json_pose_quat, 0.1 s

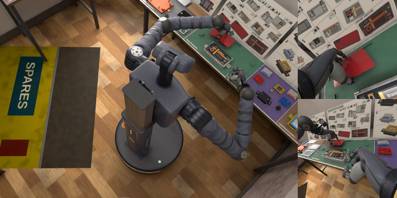R 469 -147 883, -1 78 -62, 100 2 1, 4, tips 18 33 107, 18 61 108, 6 44 74, -10 40 66, -21 39 60. L 688 60 838, 1 -6 -100, -100 3 -1, 51, tips 15 -2 124, 15 -90 125, 6 -45 62, -10 -41 57, -22 -42 51. Base. Camera -410 -322 2164, 30 27 -92, 72 -69 4
{"right": {"position": [0.469, -0.147, 0.883], "rotation": [0.309, -0.628, -0.645, -0.306], "gripper": 0.004, "thumb": [0.018, 0.033, 0.107], "index": [0.018, 0.061, 0.108], "middle": [0.006, 0.044, 0.074], "ring": [-0.010, 0.040, 0.066], "little": [-0.021, 0.039, 0.060]}, "left": {"position": [0.688, 0.060, 0.838], "rotation": [0.018, 0.695, -0.719, 0.022], "gripper": 0.051, "thumb": [0.015, -0.002, 0.124], "index": [0.015, -0.090, 0.125], "middle": [0.006, -0.045, 0.062], "ring": [-0.010, -0.041, 0.057], "little": [-0.022, -0.042, 0.051]}, "base": [0.000, 0.000, 0.000]}

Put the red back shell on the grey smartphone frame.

{"right": {"thumb": [0.017, 0.033, 0.107], "index": [0.018, 0.062, 0.108], "little": [-0.022, 0.039, 0.059]}, "left": {"position": [0.660, 0.044, 0.857], "rotation": [0.018, 0.693, -0.720, 0.022], "gripper": 0.036, "thumb": [0.016, -0.012, 0.125], "index": [0.016, -0.082, 0.126], "ring": [-0.010, -0.042, 0.056], "little": [-0.021, -0.041, 0.052]}}
